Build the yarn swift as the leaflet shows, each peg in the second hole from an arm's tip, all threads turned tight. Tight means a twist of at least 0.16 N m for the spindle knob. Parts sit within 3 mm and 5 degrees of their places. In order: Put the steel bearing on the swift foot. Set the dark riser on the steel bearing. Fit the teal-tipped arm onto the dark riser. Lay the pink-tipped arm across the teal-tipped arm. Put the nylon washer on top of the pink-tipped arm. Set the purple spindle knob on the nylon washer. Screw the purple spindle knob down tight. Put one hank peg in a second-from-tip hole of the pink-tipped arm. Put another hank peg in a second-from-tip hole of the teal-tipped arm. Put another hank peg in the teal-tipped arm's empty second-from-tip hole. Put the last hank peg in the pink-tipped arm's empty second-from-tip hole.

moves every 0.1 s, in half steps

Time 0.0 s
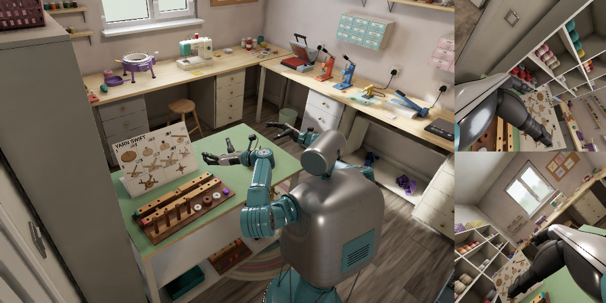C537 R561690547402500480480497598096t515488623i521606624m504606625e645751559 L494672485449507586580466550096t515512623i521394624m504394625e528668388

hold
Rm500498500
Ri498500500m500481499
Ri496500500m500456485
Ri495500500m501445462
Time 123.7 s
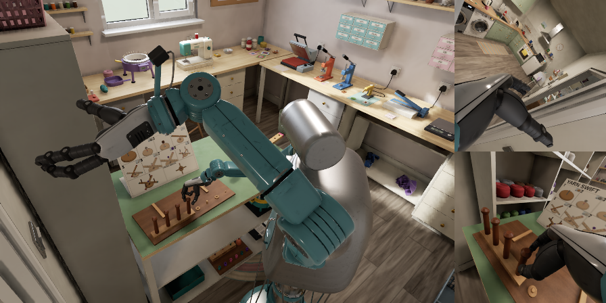C537 R461754485483591462409500542015t516525624i516567625m506543574e563720511 L438563345402507521517466593096t515512623i521394624m504394625e538591324

R499514494t500503500i500497500m500500501
Rt500504500i500495500
Rt500504500
Rt499504500i500496500
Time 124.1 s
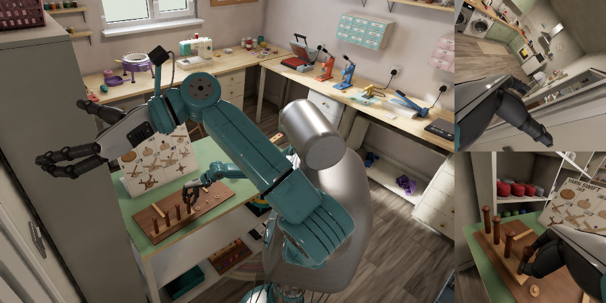C537 R461755485482591462409500542009t516529624i516562625m506543574e563720510 L438563345402507521517466593096t515512623i521394624m504394625e538591324

Rt499504500i500495500
Rt499504500i500495500
Rt500499500i500499500
Rt501506499i501494498m500500499
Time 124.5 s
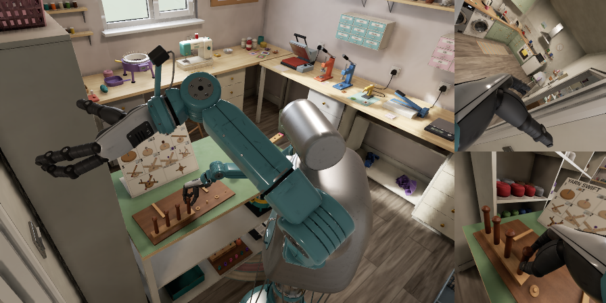C537 R461755485482591462409500542006t515530625i516560626m506543574e563720510 L438563345402507521517466593096t515512623i521394624m504394625e538591324

Rt501512496i502489495m500500497
Rt502516495i503486495
Rm500500497
Rt501515495i502486495m500500497
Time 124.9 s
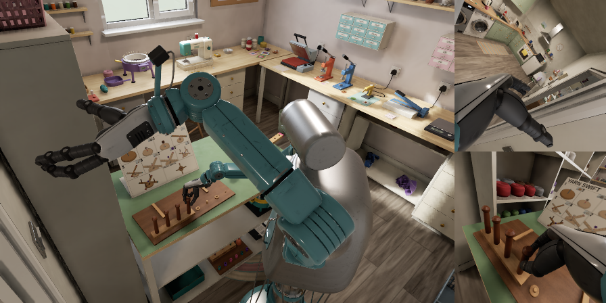C537 R461755485482591462409500542003t515533624i517559625m506544571e563720510 L438563345402507521517466593096t515512623i521394624m504394625e538591324

Rm500500497
Rm500500497
R500490500
R500480502t502514496m500500497
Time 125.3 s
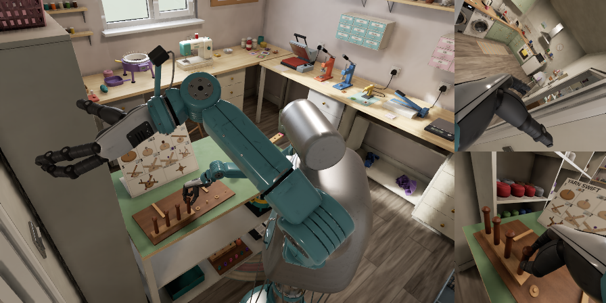C537 R461753485482591462409500542003t515533624i516559625m507544568e563720510 L438563345402507521517466593096t515512623i521394624m504394625e538591324

R501464508500504500500
R507450515500508500500m500500497
R521442536500512500500
R535444557500518500500m500501498
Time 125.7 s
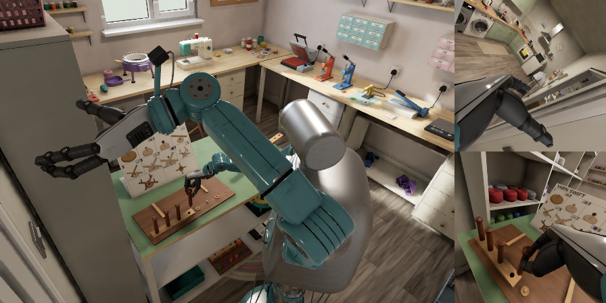C537 R464742491479591463413500549004t515533624i516559625m507544565e564719513 L438563345402507521517466593096t515512623i521394624m504394625e539591324

R546450572500522500500
R552456579500526500500
R553462581500528498500e549484538
R555466583500530498500e551482536
